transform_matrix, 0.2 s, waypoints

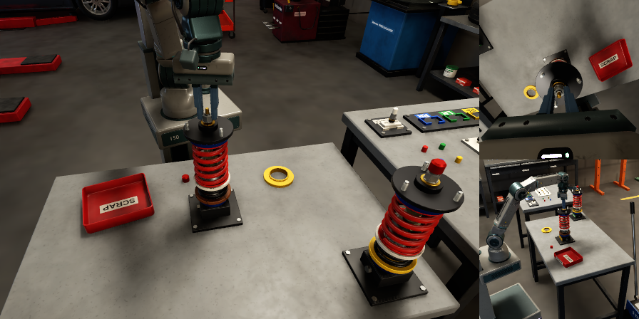R 597 -74 301, 0 0 -100, -49 -87 1, 18. Base. Camera 1134 -257 618, -71 34 -62, 43 90 0
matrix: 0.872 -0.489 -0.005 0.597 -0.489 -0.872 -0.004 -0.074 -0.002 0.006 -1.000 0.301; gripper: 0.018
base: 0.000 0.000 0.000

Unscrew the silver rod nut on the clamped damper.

matrix: 0.929 -0.371 -0.004 0.597 -0.371 -0.929 -0.005 -0.074 -0.002 0.006 -1.000 0.300; gripper: 0.031
